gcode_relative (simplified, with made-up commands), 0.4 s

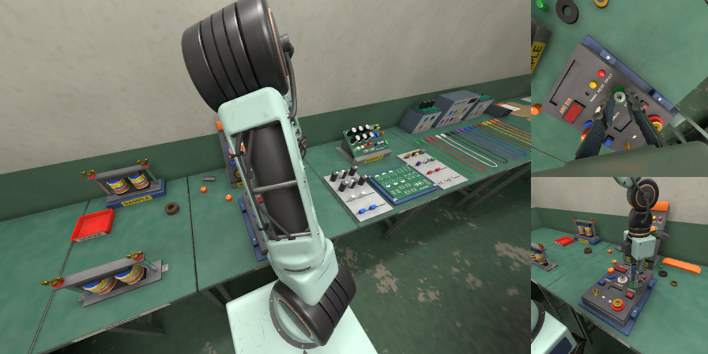R 370 -131 90, -1 1 -100, -62 -79 0, 24. Base. Camera -5 105 681, 64 -26 -72, -37 -93 0

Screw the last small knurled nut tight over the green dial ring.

G91 G1 X0.0 Y0.0 Z0.0 A-0.3 B0.0 C0.1 S33.8
